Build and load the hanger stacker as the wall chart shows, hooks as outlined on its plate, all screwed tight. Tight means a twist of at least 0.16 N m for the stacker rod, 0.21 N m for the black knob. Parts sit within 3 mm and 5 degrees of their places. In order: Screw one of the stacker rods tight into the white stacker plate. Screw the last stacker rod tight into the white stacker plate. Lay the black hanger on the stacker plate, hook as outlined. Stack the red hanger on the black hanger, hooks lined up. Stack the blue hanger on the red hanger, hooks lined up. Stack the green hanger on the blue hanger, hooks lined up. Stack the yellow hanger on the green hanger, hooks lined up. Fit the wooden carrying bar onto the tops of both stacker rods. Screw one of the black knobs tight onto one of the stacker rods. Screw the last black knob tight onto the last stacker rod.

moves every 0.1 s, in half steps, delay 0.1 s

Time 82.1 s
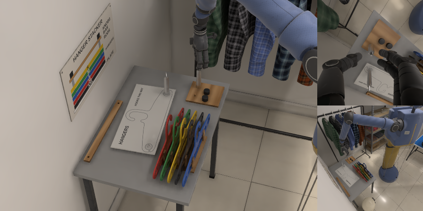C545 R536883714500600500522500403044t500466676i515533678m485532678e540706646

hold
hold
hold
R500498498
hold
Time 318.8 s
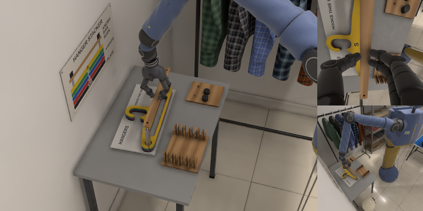C545 R486882657516599495596483476020t500463676i515505673m485505673e535703640

R498494498499500494500
R498494498499500494500
hold
hold
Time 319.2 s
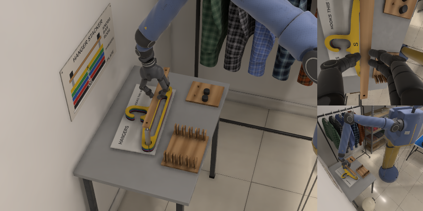C545 R485882657520598494595479476020t500463676i515505673m485505673e534705640

hold
hold
R504498501
R502502500
R502506500
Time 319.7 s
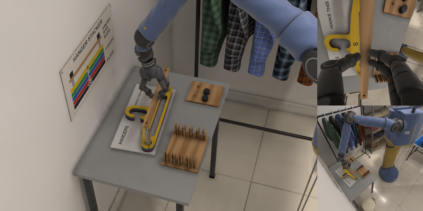C545 R485882657521598494595478477020t500463676i515505673m485505673e534705640

R504508499
R504496501t500499501i500492496m500492496
Rt500498502i500486492m500487492
Rt500498501i500483490m500483490
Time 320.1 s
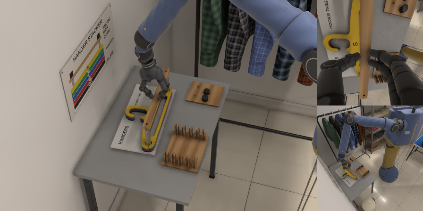C545 R485883657521598494595478477021t500461677i515504673m485504673e533706640

Rt500502500i500483490m500483490
Rt500506499i500484490m500485490
Rt500503499i500498499m500499499
Ri500508505m500508505
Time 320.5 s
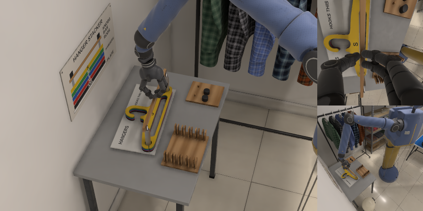C545 R485883657521598494595478477002t500461677i515486662m485486661e533706640

Rt500501499i500511507m500510507
Rt500503498i500508505m500508505
Rt500503497
Ri500502501
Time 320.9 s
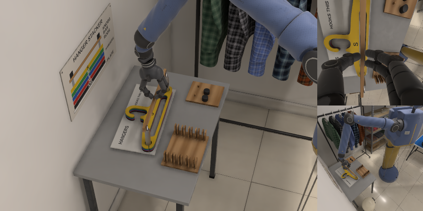C545 R485883657521598494595478477011t500463676i515496668m485496668e534706640

hold
hold
R502496500
R498494502500500502500
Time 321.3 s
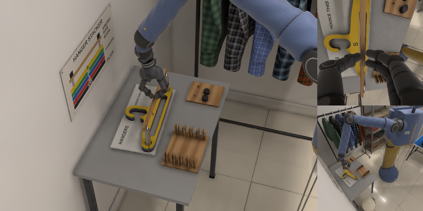C545 R485883657521598494595478477010t500465674i515497669m485497669e534706640

R495494503501500506500
R495494503504500511500
R495492503504498513500
R497490504504498513500
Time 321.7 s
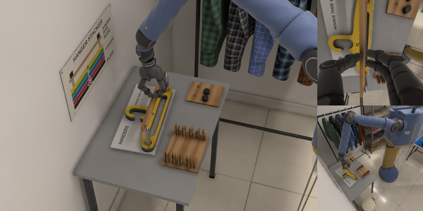C545 R484882658516599496596484476010t500465674i515497669m485497669e534704640

R497490506504500515500
R497492504504500515500
R497492504504500515500
R497492504504500513500
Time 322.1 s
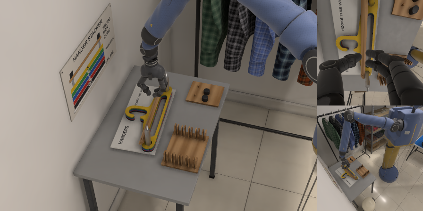C545 R482881659506600499597494477010t500465674i515497669m485498669e537700641

R499492504502500510500
hold
R502496500
hold
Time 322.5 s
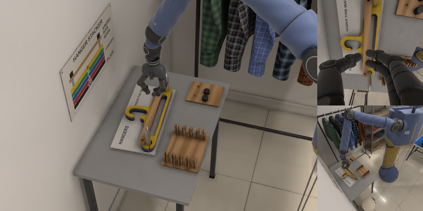C545 R481880659500600500597500477010t500465674i515497669m485498669e538698641

hold
Ri500504504m500504504
Rt500513501i500518508m500518508
Rt500512502
Rt500508503i500515505m500516505
Rt500502502i500512503m500512503
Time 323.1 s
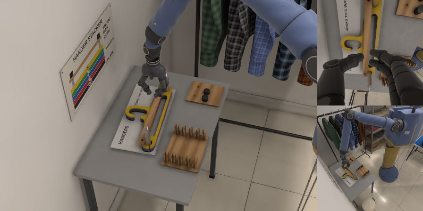C545 R481880659500600500597500477014t500474675i515511676m485511675e538698641

hold
Ri500505500
Ri500502500
hold
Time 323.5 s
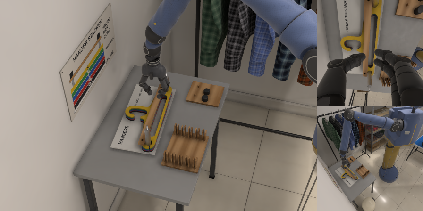C545 R481880659500600500597500477024t500476677i515522678m485522678e538698641

hold
R498518502t500484493i500516487m500516487
R492538503t500487487i500512482m500512482
R490550502t500492483i500509485m500509485
R487548504t500502488
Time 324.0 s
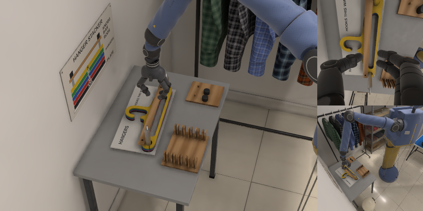C545 R480885660500600500597500477043t500466670i515531667m485531667e537702642

R490548502500502500500t500504494i500499498m500499498
R492546501t500502501m500498499
R496542499t500494508i500495499m500495499
R498534500t500496504i500498500m500498500
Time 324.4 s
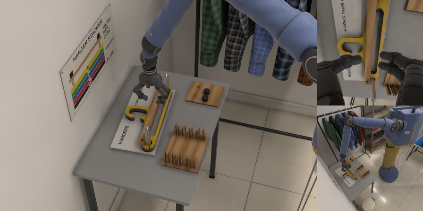C545 R477896660501600499597499476042t500468659i515532660m485532660e534713643

R500532500t500502497
R502530500
R504530499t500499497
R502526500t500501499
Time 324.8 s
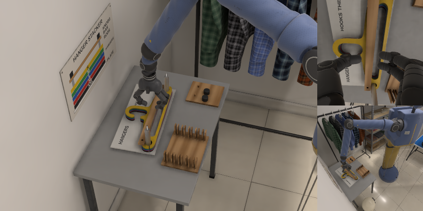C545 R477904661501600500597499476040t500468660i515530660m485530660e533721644

R502516498
R502504498
R502496500
hold
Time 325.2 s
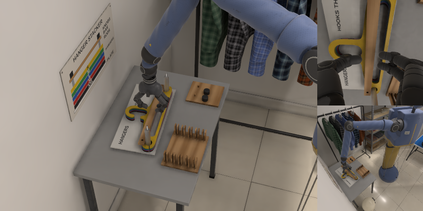C545 R477908660501600500597499476040t500468659i515530660m485530660e533725644

hold
hold
R502510498
R504522499
R504526499
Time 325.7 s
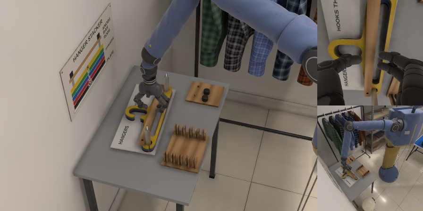C545 R477910660500600500597499476039t500468659i515530660m485530660e533726644

R504522499
R504516501
R502510500
R502504498
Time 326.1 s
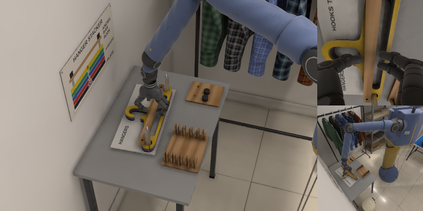C545 R477915661501600500597499476039t500468659i515530660m485530660e532731644

hold
hold
R504498501t500504500i500496500m500496500
Rt500505500i500495500m500495500
Ri500495500m500495500
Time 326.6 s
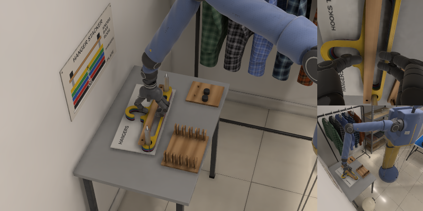C545 R477916661500600500597500476038t500469659i515529660m485529660e532732644

Rt500503500i500495500m500495500
Rt500503500i500495500m500495500
Ri500495500m500495500
Rt500503499i500495500m500495500
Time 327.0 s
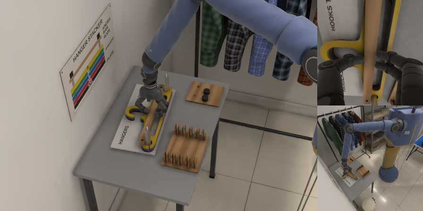C545 R477916661500600500597500476027t500474659i515523660m485523660e532732644

Rt500500499i500499500m500499500
Rt500502498i500499499m500499499
hold
Rt500504499i500497499m500497499
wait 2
R500492500t500503499i500497499m500497499
R498484500
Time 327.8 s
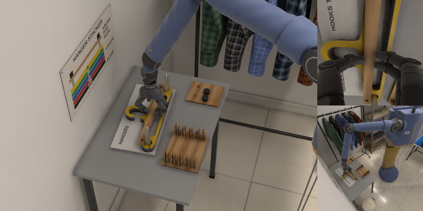C545 R477916661500600500597500476023t500475659i515521660m485521660e532732644

R496470501i500497499m500497499
R494454501
R496432501t500505498i500496498m500496498
R498414502
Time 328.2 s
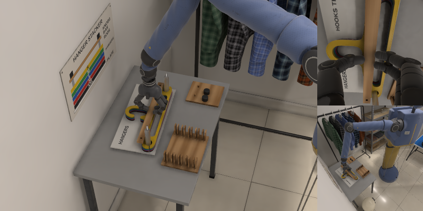C545 R475911661500600500597500476022t500475659i515520660m485520660e532728644

R500408502
R500408500t500507497i500495498m500494498
R500420500
R500438500
